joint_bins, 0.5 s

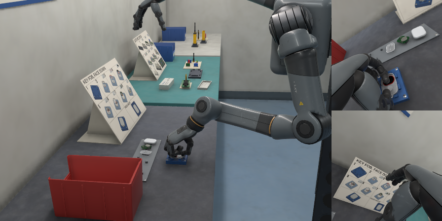R joints 100 40 -67 79 -109 84 -120, 605 46 1255, 0 0 -100, 100 0 0, 96, tips 17 -13 122, 29 106 124, 6 107 125, -18 107 121. L joints -24 16 -24 116 -19 -63 57, 412 229 821, 1 -10 -99, -89 -45 4, 3, tips 17 -32 108, 25 -60 109, 6 -44 74, -13 -40 66. Torso joints 751. Camera -67 1370 1446, 39 -85 -34, -91 -41 -2

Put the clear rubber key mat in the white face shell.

128 127 128 127 128 128 128 255 128 128 128 128 128 128 128 128 128 128 128 128 142 132 132 130 144 119 115 50 128 139 128 129 117 128 128 128 128 128 128 128 128
